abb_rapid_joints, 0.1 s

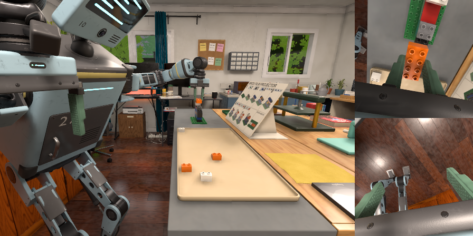R joints 149 65 -94 122 -68 102 -121, 404 -299 1002, -1 0 -100, 0 -100 0, 110. L joints 114 92 -64 101 94 -108 -56, 382 569 961, -1 0 -100, 91 42 -1, 30. Torso joints 331. Base. Camera 689 -438 1097, -39 89 -24, 91 41 1
T_ROB_R: MoveAbsJ [149.4,65.0,-93.5,122.0,-68.4,101.6,-121.1], vmax, fine, tool0;
T_ROB_R: g_MoveTo 110.0;
T_ROB_L: MoveAbsJ [113.9,92.4,-63.6,100.7,94.0,-108.5,-55.9], vmax, fine, tool0;
T_ROB_L: g_MoveTo 30.4;
Set_torso [330.6];
Set_base [0.0,0.0,0.0];

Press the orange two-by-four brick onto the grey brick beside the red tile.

T_ROB_L: MoveAbsJ [112.7,93.7,-63.4,95.8,92.1,-107.6,-63.0], vmax, fine, tool0;
T_ROB_L: g_MoveTo 0.3;
